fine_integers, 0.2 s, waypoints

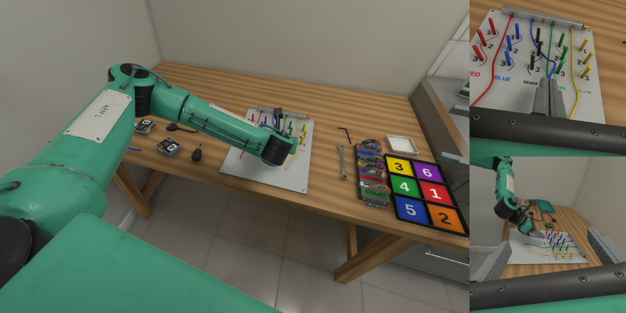R 622 -257 1086, 15 99 -7, 91 -11 40, 110. L 688 105 878, 82 8 -56, 11 -99 1, 0. Camera 128 31 1382, 61 27 -74, 40 -91 0
62211,-25732,108585,-11656,-15177,-15626,11000,68825,10462,87776,-27364,-1516,-14517,25

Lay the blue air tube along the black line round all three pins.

62208,-25725,108578,-11656,-15194,-15629,11000,68889,13503,88894,-27369,-1514,-14489,0
